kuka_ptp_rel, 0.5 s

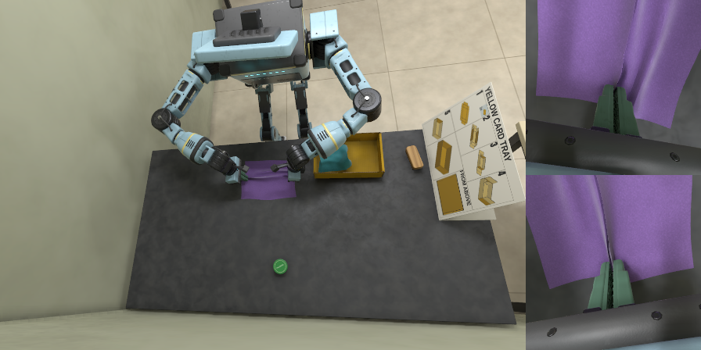R joints 114 39 -90 97 -88 73 -33, 540 -139 816, 1 26 -97, 100 0 1, 3. L joints 121 28 -100 92 -85 67 -27, 544 71 816, 1 -25 -97, -100 0 -1, 3. Torso joints 344. Base. Camera 1005 218 2036, -36 -20 -91, -2 98 -21

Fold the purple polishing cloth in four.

R: PTP_REL {A1 0.04, A2 -0.18, A3 -0.04, A4 -0.19, A5 -0.06, A6 0.12, A7 0.01}
R: GRIP(14.1)
L: PTP_REL {A1 -0.13, A2 0.06, A3 0.14, A4 -0.11, A5 0.29, A6 -0.02, A7 -0.23}
L: GRIP(15.7)
